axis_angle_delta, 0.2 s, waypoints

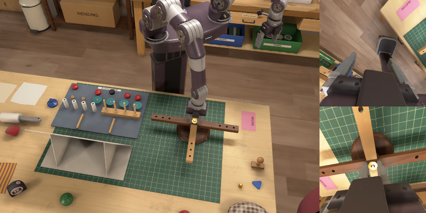R 441 -145 97, -1 0 -100, -57 -82 1, 27. L 285 345 313, 0 0 -100, 0 -100 0, 94. Base. Camera 1168 -665 1311, -57 25 -78, 42 91 -1

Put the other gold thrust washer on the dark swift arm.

right position: 0.0 0.0 -0.3; gripper: 4.6
left position: 0.0 0.0 0.0; rotation: 0.53 -0.85 0.01 0.1
base: 0.0 0.0 0.0
